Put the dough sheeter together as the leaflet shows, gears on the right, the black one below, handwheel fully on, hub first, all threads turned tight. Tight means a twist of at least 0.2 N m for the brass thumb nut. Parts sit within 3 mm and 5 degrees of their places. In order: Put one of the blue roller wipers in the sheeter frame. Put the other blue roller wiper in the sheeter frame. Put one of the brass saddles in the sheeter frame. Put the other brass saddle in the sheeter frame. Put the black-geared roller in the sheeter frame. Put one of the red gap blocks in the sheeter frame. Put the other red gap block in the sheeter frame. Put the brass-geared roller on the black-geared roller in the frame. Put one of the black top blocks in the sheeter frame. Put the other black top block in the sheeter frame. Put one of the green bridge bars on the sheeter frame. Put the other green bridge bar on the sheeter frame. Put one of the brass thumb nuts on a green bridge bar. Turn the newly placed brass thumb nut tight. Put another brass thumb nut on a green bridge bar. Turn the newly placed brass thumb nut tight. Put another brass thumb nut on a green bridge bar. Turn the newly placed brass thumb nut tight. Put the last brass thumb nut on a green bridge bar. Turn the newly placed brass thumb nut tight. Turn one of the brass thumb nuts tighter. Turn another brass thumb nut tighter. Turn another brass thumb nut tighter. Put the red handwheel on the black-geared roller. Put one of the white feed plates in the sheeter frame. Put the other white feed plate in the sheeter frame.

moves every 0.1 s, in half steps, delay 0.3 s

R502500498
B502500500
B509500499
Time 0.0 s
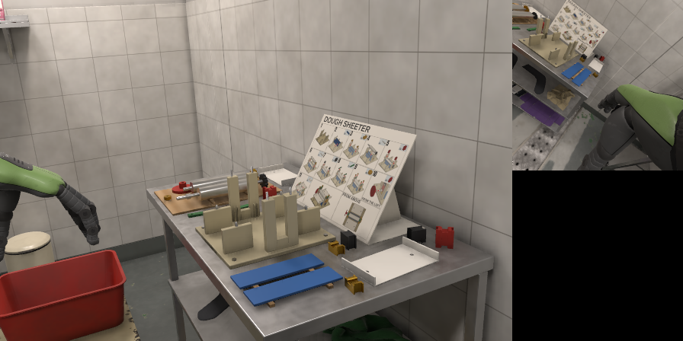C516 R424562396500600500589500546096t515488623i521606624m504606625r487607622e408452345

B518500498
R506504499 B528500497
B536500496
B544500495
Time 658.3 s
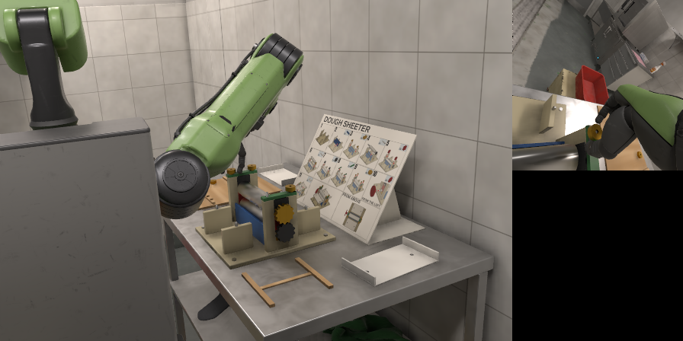C516 R477589566503598518401501513020t515522624i515571625m507543575r490540566e510513493

R497502505500500500500t501516494i502487494m500500497r500500498
Rt502516494r500500497
Ri502488496m500500497
Rm500500497r500500497
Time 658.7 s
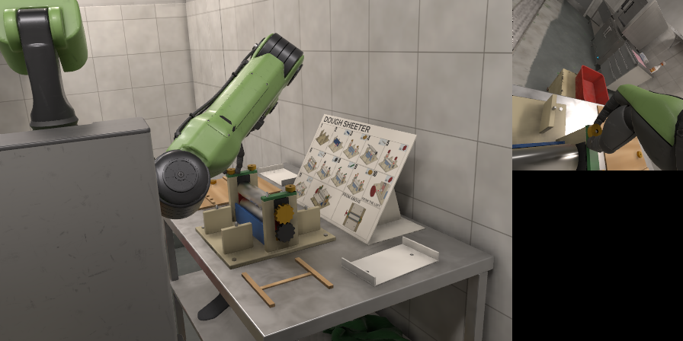C516 R477589566503598518401501513011t515528625i515564626m507544574r490540566e510513493

Rt502514496i502489497m500500497r500500497
Rt501514496m500500497
Rm500500497r500500497
R495500505496508501500i501489496m500500497
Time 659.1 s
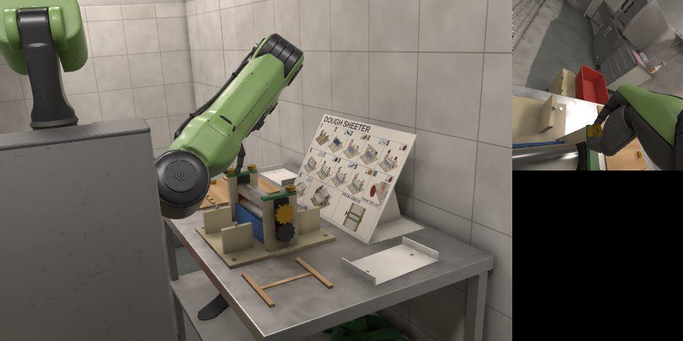C516 R477589566503598518401501513010t515529624i516563625m507544570r490541562e510513493

R495500505488520502500m500500497r500501497
R495500505484524503500t502516495i502488496m500500497
R495498505487522505500t504520493i503484494
R495498507491518504500t505524492i503481493m500501498r500501499
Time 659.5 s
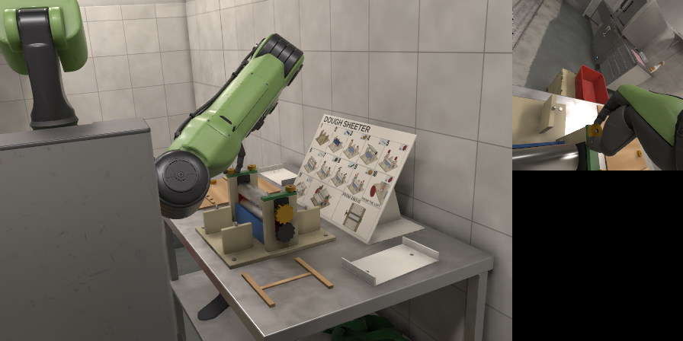C516 R477589566503599517401500516010t515529624i516563625m507544567r490541559e510513493

R495498507490516502500t506528489i502479491
R495498505490516502500t508530487i503475489r499501499
R495500507491518504500t509534485i504473487
R498498509491518506500t511534485
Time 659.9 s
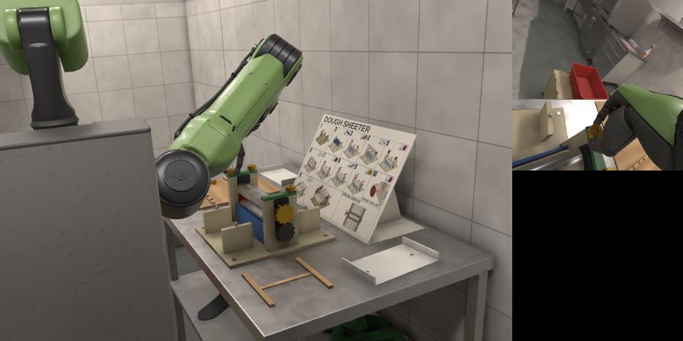C516 R477589566502600507405499531010t513529624i517562624m507544564r490542557e509513494

R498498509493518504500
R495498507493518504500
R495498507491518506500
R497498507491518506500t514533485
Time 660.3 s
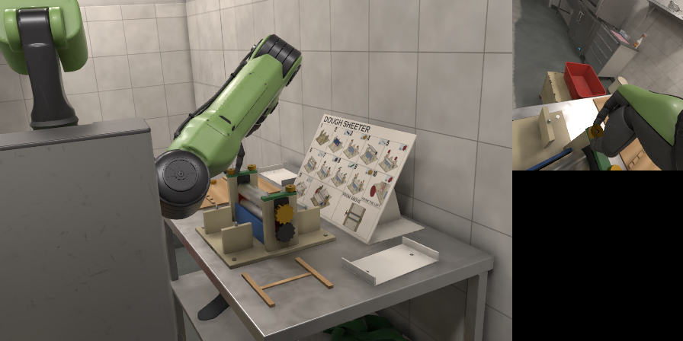C516 R477589566499600499410499544009t510530623i518562624m507545563r489543556e509513494

R497498507493516506500
R497498507493516506500t516533485i502473487
R497498507491518506500
R498500509491518506500t518533485
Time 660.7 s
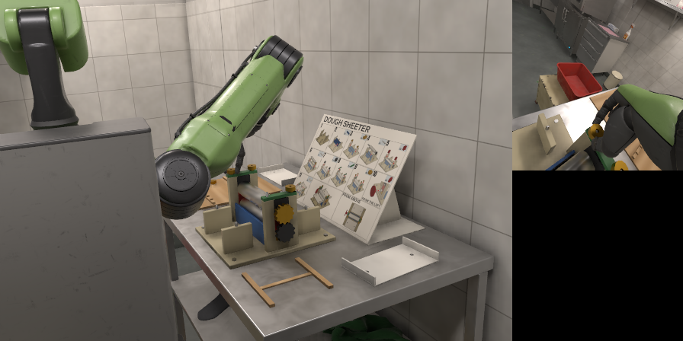C516 R477589566495600493416499554008t508530623i519562624m507545563r489543556e510514494

R498500511493518506500
R501498514495516505500t509532485i503475488
Rt504531486i504473487
R506500511t494512495i504475487
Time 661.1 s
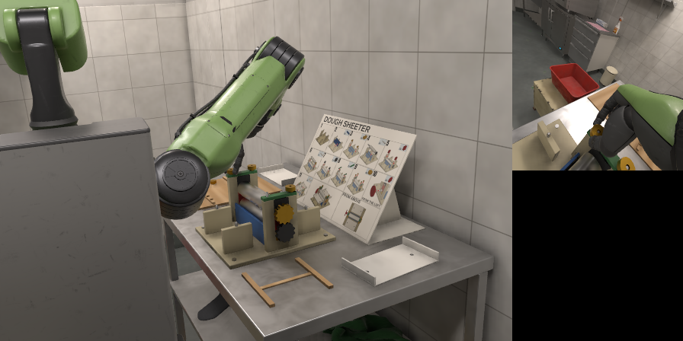C516 R477589566489599487422500563008t516530623i517561624m507545563r489543556e511514494

R509500506
Rt494511495i504475487
R503504505500500500500t494512495i505474487 B500500500
Rt495512494
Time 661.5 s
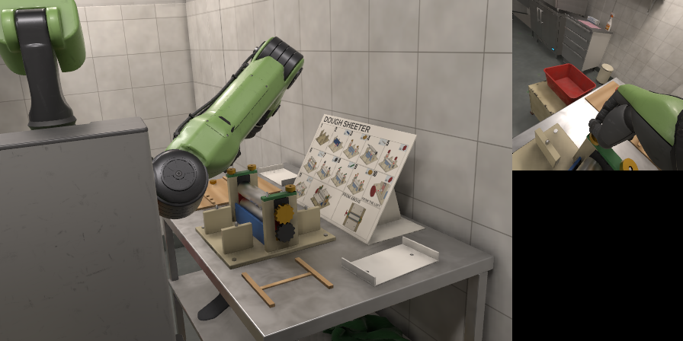C516 R475589567486598485427500568000t526553615i518555622m507545563r489543556e511515494

Rt495513493i506473486
Rt495514492
Ri506472485
Rt495515492
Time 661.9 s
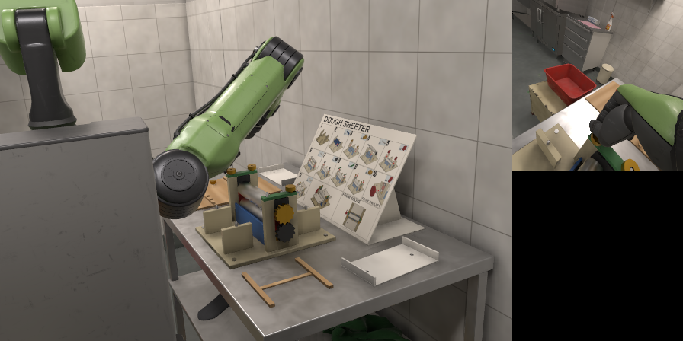C516 R475589566486598485427500568000t525553617i517555623m507545563r489543556e511514494

R501502504
Rt495515491
Ri505473485
Rt496514490
